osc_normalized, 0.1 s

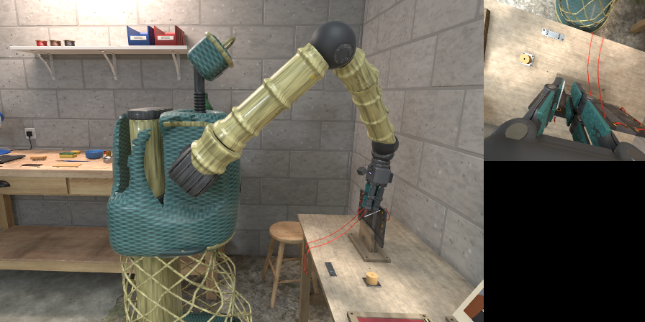R 688 -18 924, -12 0 -99, 0 100 0, 18. Base. Camera 259 -1119 1326, -5 98 -22, 100 5 0

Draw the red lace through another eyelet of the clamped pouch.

[0.006, 0.002, -0.013, 0.000, 0.000, 0.000, 0.68, 0.000, 0.000, 0.000]
